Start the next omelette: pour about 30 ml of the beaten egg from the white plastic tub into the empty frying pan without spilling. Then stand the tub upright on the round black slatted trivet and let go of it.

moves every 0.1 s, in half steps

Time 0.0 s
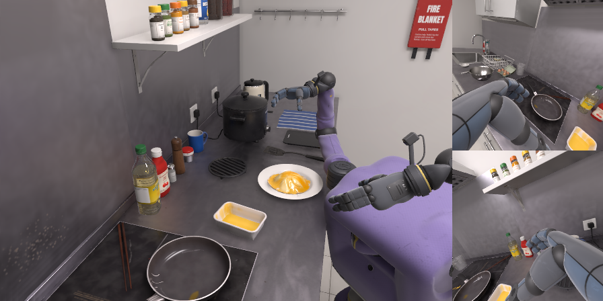C528 R554603543455547424412493547083t517489604i526592607m507592607e609655589 L565602401453561563578496562082t517511604i526408607m507408607e626626337

R504498499 L504498499
R504494501 L504494501
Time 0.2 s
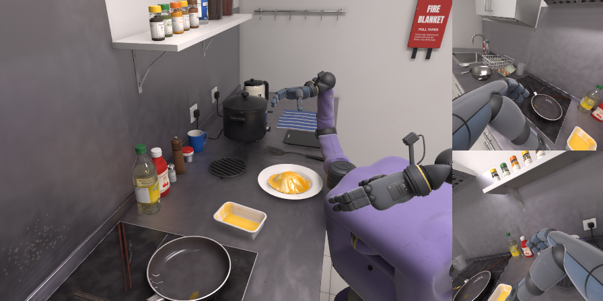C528 R554603543455547424412493547083t517489604i526592607m507592607e609655589 L565602401453562563578496562082t517511604i526408607m507408607e626626337

R507486502e492490503 L507484502e493496504
R507474502e489478506 L507472502e492488507
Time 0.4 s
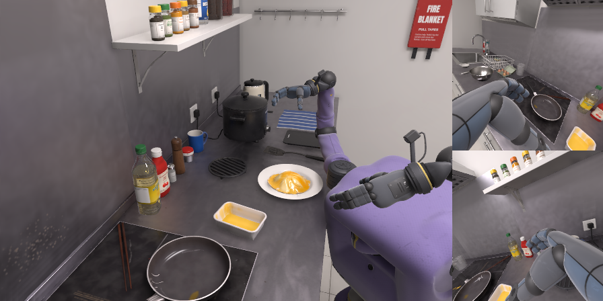C528 R554601544455547424412493547083t517489604i526592607m507592607e609654589 L565600401453562563578496562082t517511604i526408607m507408607e626626338

R507462502499500503500e492466509 L507462502e494478508
R506454500e495456510 L507454502499500503500e497470511
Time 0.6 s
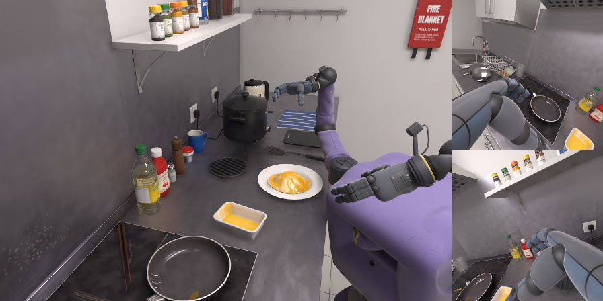C528 R555597544455546423412493547083t517489604i526592607m507592607e608651590 L566596402453561563578496562082t517511604i526408607m507408607e625623339

R506446500e496446508 L504446501e498464513
R504442499e496442506 L504444499e499462515
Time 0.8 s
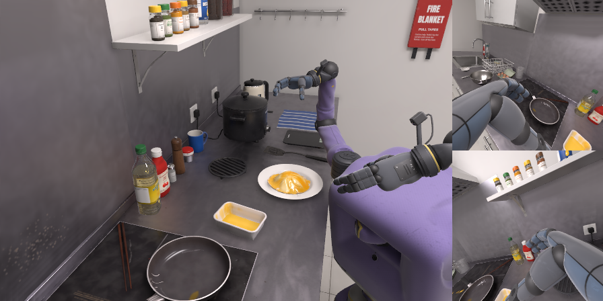C528 R555591544455546424412493547083t517489604i526592607m507592607e608645591 L566590402452561563578497562082t517511604i526408607m507408607e625619340

R501452497e498450507 L501452497e502466512
R501454497e500454506 L502454499e503466509
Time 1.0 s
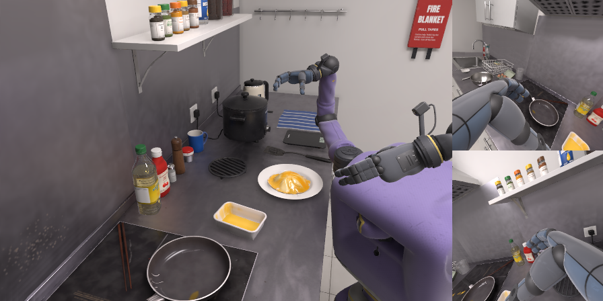C528 R555587544455546424412493547083t517489604i526592607m507592607e608640592 L566586402452561563578497562082t517511604i526408607m507408607e625615342

R504456499e500456506 L504458499e505468509
R504460501e500460506 L504460499e504470507
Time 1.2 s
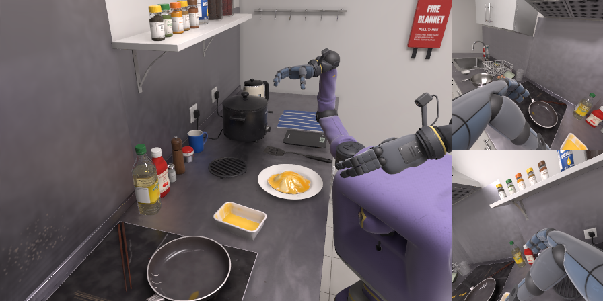C528 R555583544455546424412493547083t517489604i526592607m507592607e608635592 L566581402452561563578497562082t517511604i526408607m507408607e626611343

R502458499e500458506 L502460499e503468508
R502454499e500454506 L503456501e503464509
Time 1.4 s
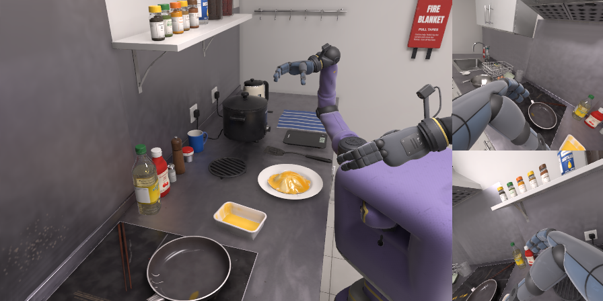C528 R555577544455546423412493547083t517489604i526592607m507592607e609630593 L566576402452561563578497562082t517511604i526408607m507408607e626607344

R504454499e500452506 L504456499e503464509
R503452497e500450506 L503452497e503462509
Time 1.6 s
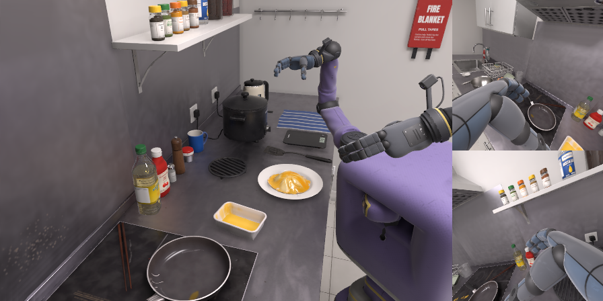C528 R555573544455546424412493547083t517489604i526592607m507592607e609625594 L566571402452561563578497562082t517511604i526408607m507408607e627603345

R501450497e501448504 L501450497e502460512
R502456499e501456504 L502458499e503466509
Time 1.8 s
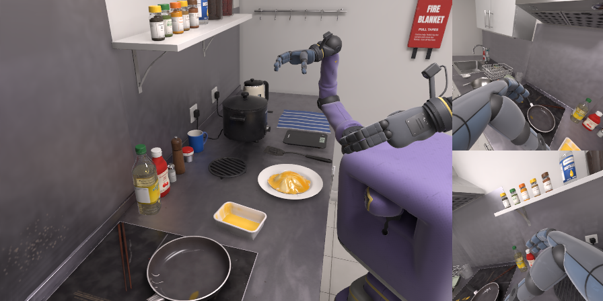C528 R555567544455546424412493547083t517489604i526592607m507592607e609620594 L565566402452561563578497562082t517511604i526408607m507408607e627599346

R502464499e499462504 L502464499e502472506
R501460497e499458504 L502460499e501468508
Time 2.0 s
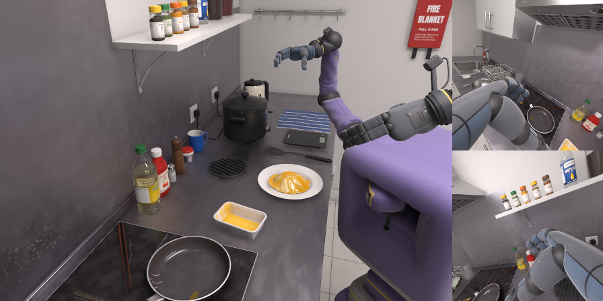C528 R555565544455546424412493547083t517489604i526592607m507592607e609616595 L565564402452561563578497562082t517511604i526408607m507408607e628596347

R501454497e501452504 L502456499e499464511
R502454499e501454504 L501458497e499466511
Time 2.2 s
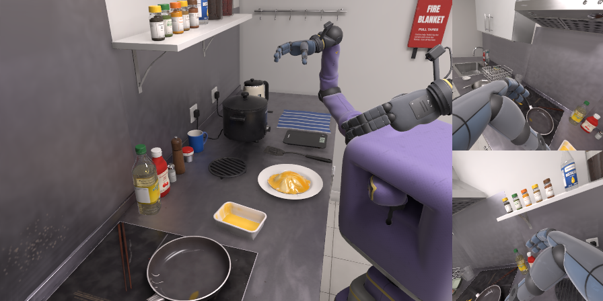C528 R554559544455546424412493547083t517489604i526592607m507592607e609611595 L565558402452562563578497562082t517511604i526408607m507408607e628592348

R502458499e499456504 L501460497502500499500e497470509
R501466497502500499500e499462504 L501466497e498474507
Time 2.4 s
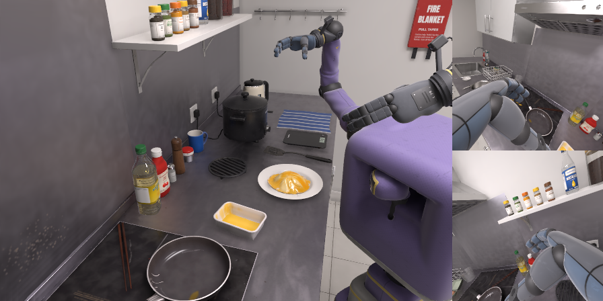C528 R554555544455546424412493547083t517489604i526592607m507592607e610606596 L565554402453561563578496562082t517511604i526408607m507408607e627588349

R501476497e501472504 L501478497e496482506
R501488497 L501488497e493496504
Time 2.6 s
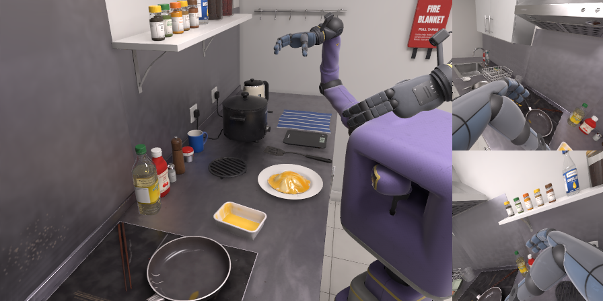C528 R554553544455547424412493547083t517489604i526592607m507592607e610603596 L565552401453561563578496562082t517511604i526408607m507408607e627586349

Le493502504
L502498499
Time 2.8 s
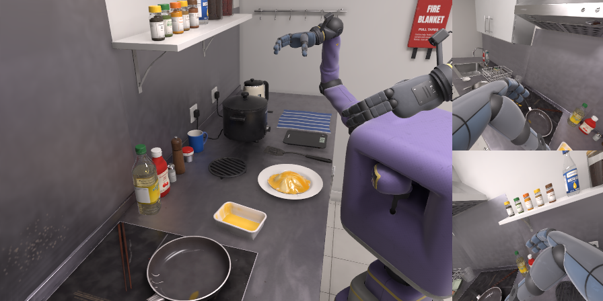C528 R554553543455547424412493547083t517489604i526592607m507592607e610603596 L564552401453561563578496562082t517511604i526408607m507408607e626587350

hold
L506496500500500500500
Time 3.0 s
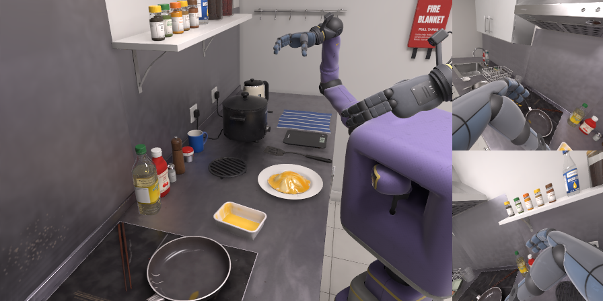C528 R553553543455547424412493547083t517489604i526592607m507592607e610603596 L564552401453561563578496562082t517511604i526408607m507408607e626587350

L506496498
R502498499
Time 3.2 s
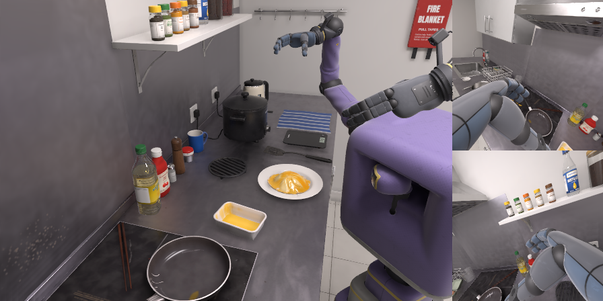C528 R554553544455547424412493547083t517489604i526592607m507592607e610603596 L564552401453561563578496562082t517511604i526408607m507408607e626587350

R497500497497500497500
R492504494494500494500
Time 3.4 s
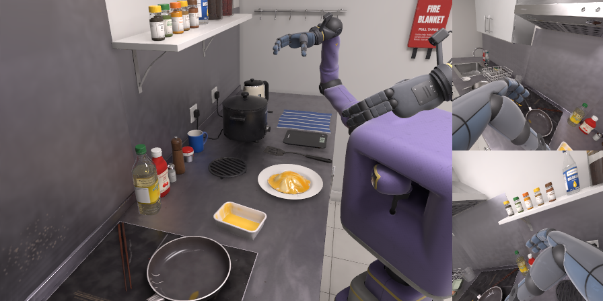C528 R553554543456546423412495547083t517489604i526592607m507592607e610603596 L564552401453561563578496562082t517511604i526408607m507408607e626587350

R485510492491500491500e482500497
R476516491489498487500e472506497
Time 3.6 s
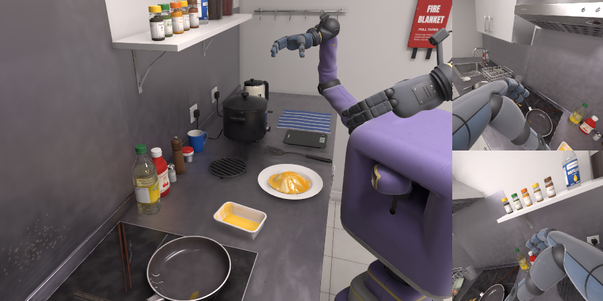C528 R550555542458545421412500547083t517489604i526592607m507592607e608603596 L565552401453561563578496562082t517511604i526408607m507408607e626587350

R468520487486498484500e467508496
R460526482483500480500e464504493
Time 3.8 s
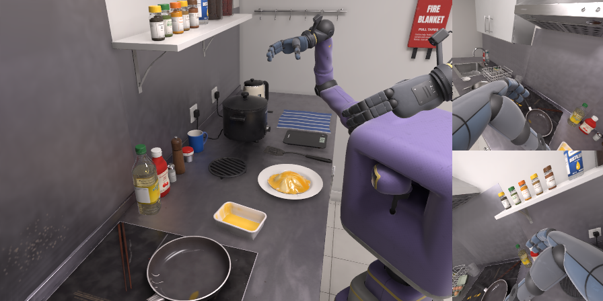C528 R548557541461544419412506547083t517489604i526592607m507592607e605604596 L564552401453561563578496562082t517511604i526408607m507408607e626587350

R456532477481502475500e460506492
R452540470482502470500e454506490
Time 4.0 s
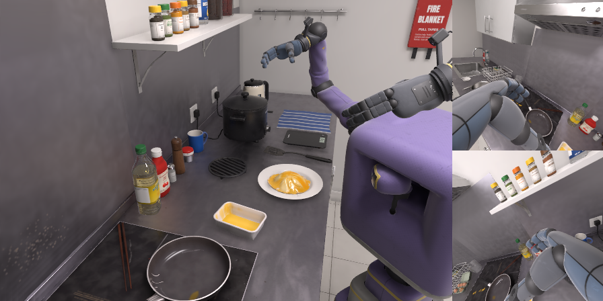C528 R541562538465542416414521546083t517489604i526592607m507592607e601604595 L564552401453561563578496562082t517511604i526408607m507408607e626587350

R446546465481502468500e449508487
R444552458480504465500e444508483
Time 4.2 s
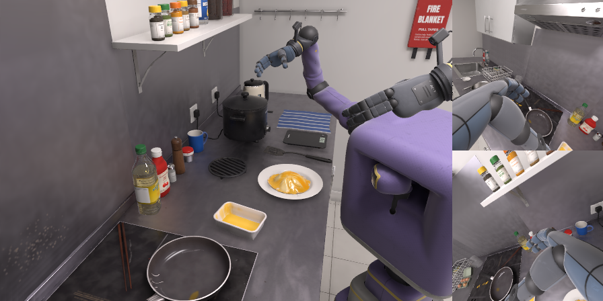C528 R535567534470539413418535544083t517489604i526592607m507592607e596605594 L564552401453561563578496562082t517511604i526408607m507408607e626586350

R443558449481504462500e441508480
R444566441484506457500e435510475
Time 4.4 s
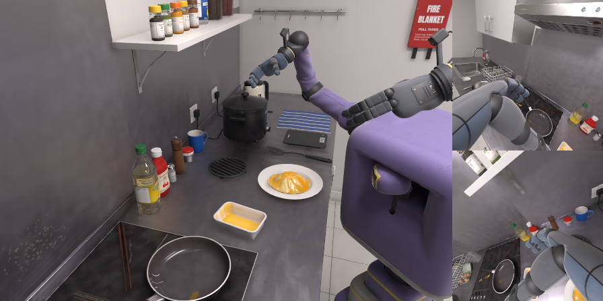C528 R530572530473538411423547543083t517489604i526592607m507592607e590606592 L564552401453561563578496562082t517511604i526408607m507408607e626587350

R448572433485508456500
R450578426489510455500
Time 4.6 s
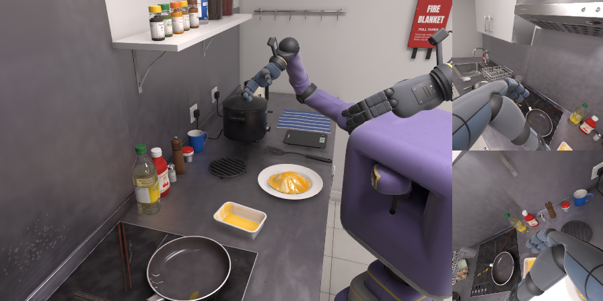C528 R524580523477537410433561542083t517489604i526592607m507592607e583607588 L564552401453561563578496562082t517511604i526408607m507408607e626587350

R457584422493512454500e430506460 Le501502502
R463590415499514452500e432504453
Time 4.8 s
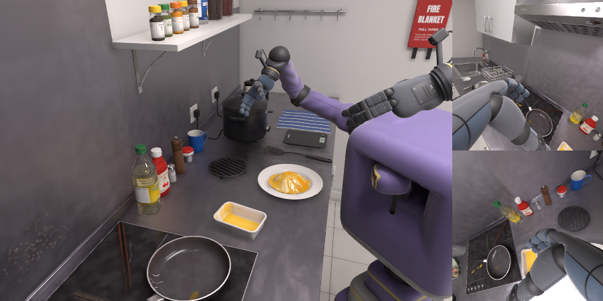C528 R518592512481539410451575543083t517489604i526592607m507592607e576608584 L564552401453561563578496562082t517511604i526408607m507408607e626586350

R473590414504518454500e435500450 Le500502500
R481598411508520455500e434500446
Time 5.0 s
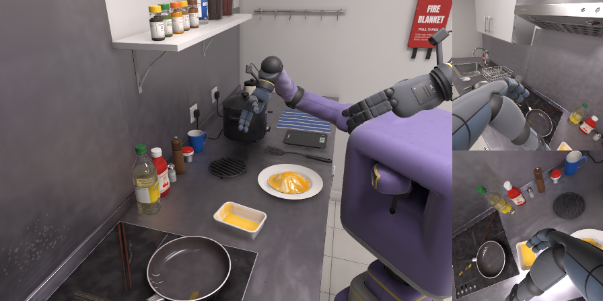C528 R515603503482544412468582548083t517489604i526592607m507592607e569608579 L564552401453561563578496562082t517511604i526408607m507408607e627586349

R489598415514520460500e435500439 L504498499
R498600418517522463500e442498439
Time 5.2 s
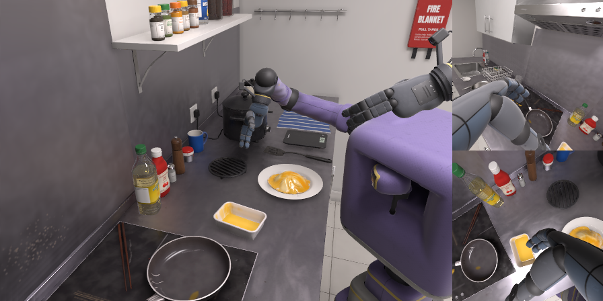C528 R513614494483552416484582554083t517489604i526592607m507592607e562608573 L564552401453561563578496562082t517511604i526408607m507408607e627586350

R506600424522526465500e444496432
R513598432528526470500e450490432
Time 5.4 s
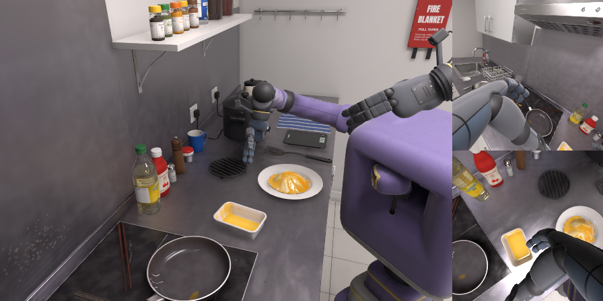C528 R514626486482561423500578562083t517489604i526592607m507592607e556608566 L564552401453561563578496562082t517511604i526408607m507408607e627586350

R516596442532526477500e453492427
R521592451535528484500e459488429
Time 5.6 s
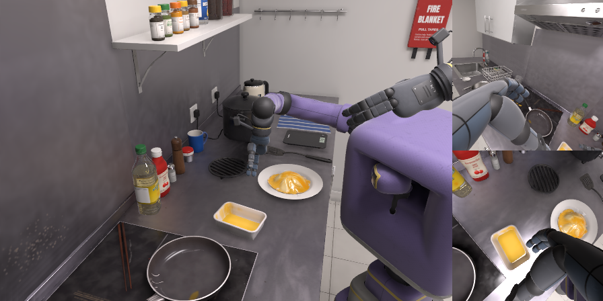C528 R515634482481569430510572569083t517489604i526592607m507592607e552606558 L564552401453561563578496562082t517511604i526408607m507408607e627586349

R523588463537530490500e463490426
R523576473539530496500e468484424
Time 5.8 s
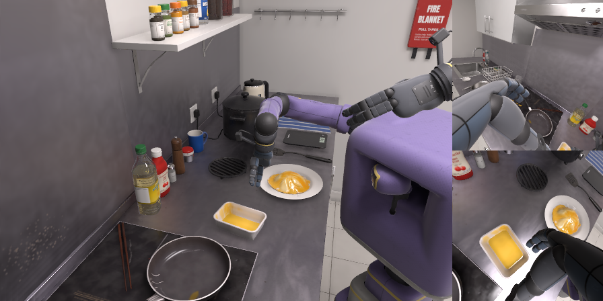C528 R518647477477581447523558578083t517489604i526592607m507592607e548605551 L564552401453561563578496562082t517511604i526408607m507408607e627586350

R522574484540528499500e473486427
R519562494538526506500e479486431
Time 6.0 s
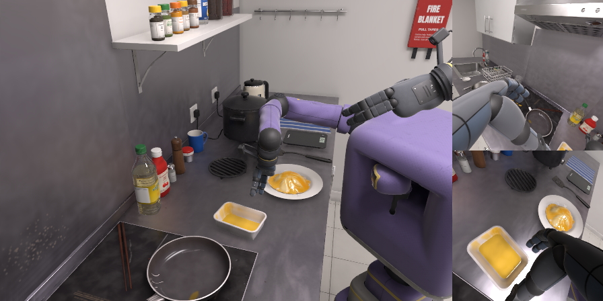C528 R520655476472588462531546583083t517489604i526592607m507592607e545603543 L564552401453561563578496562082t517511604i526408607m507408607e627586350

R518556503538526513500e484486432
R513546506535524518500e487484430
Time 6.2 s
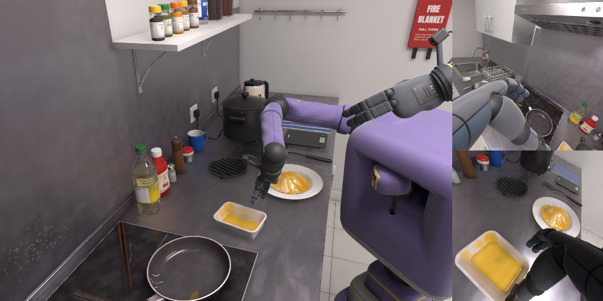C528 R521661477464590478537536586083t517489604i526592607m507592607e543602536 L564552401453561563578496562082t517511604i526408607m507408607e627586350

R508536512534522520500e491484435
R506530517533520523500e493492441
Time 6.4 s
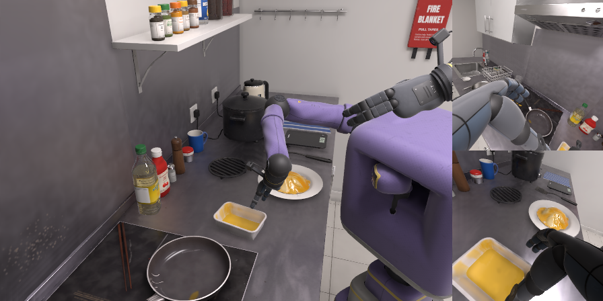C528 R521665479455589492541528587083t517489604i526592607m507592607e543600529 L565552401453561563578496562082t517511604i526408607m507408607e627586349

R502520518529518524500e496490444
R500514519525516525500e499486448
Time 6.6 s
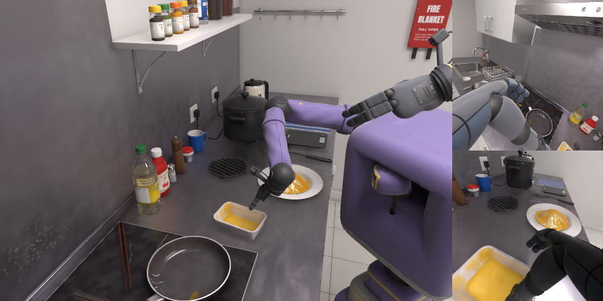C528 R520667481447585505544523587083t517489604i526592607m507592607e542599524 L564552401453561563578496562082t517511604i526408607m507408607e627586350

R498508520523512526500e501484453
R497504518521510525500e501494460
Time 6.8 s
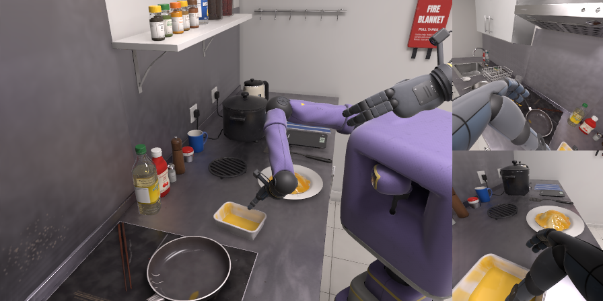C528 R520668483440579514546520587083t517489604i526592607m507592607e542597519 L565552401453561563578496562082t517511604i526408607m507408607e627586350

R495498516518510521500e501496466
R494496515515508520500e502492468
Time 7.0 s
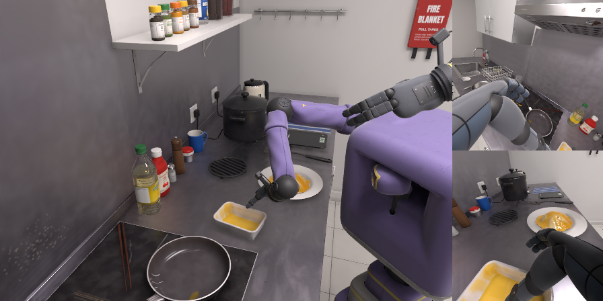C528 R519668485436574520547518586083t517489604i526592607m507592607e543597515 L565552401453561563578496562082t517511604i526408607m507408607e627586350

R496496514512506517500e503494472
R497496511509504514500e503496478
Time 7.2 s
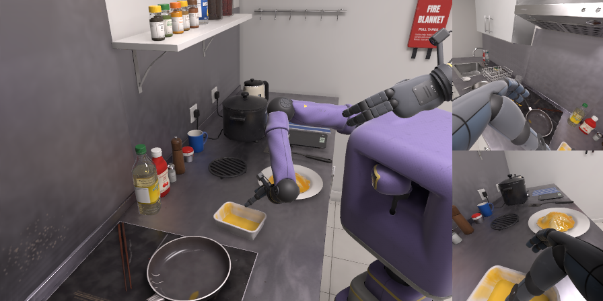C528 R518667486431567526548517586083t517489604i526592607m507592607e543595512 L565552401453561563578496562082t517511604i526408607m507408607e627586350

R498496507506502511500
R499496504504502507500
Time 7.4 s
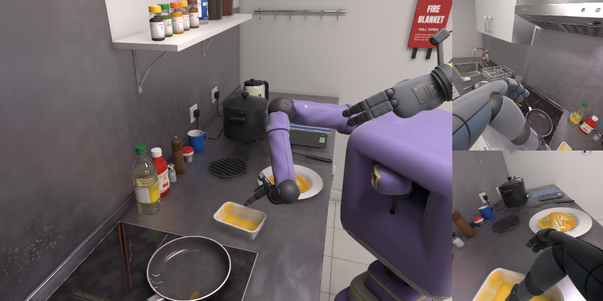C528 R518667487429565527548517586083t517489604i526592607m507592607e543595511 L565552401453561563578496562082t517511604i526408607m507408607e627586350

hold
R503498501501500502500
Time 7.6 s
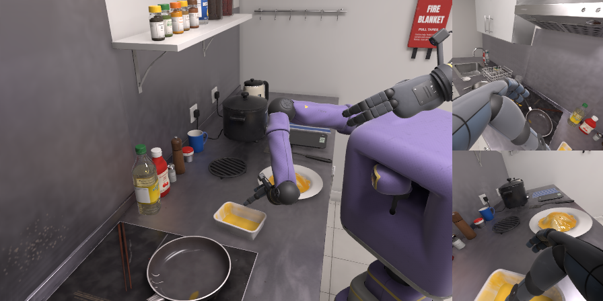C528 R518667487428564528549517586083t517489604i526592607m507592607e543595510 L565552401453561563578496562082t517511604i526408607m507408607e627586350

hold
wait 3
R503496501
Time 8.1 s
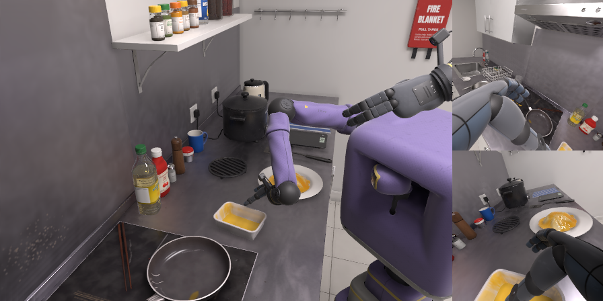C528 R518667487428563528548517586083t517489604i526592607m507592607e543595510 L565552401453561563578496562082t517511604i526408607m507408607e627586350

R503494503
hold
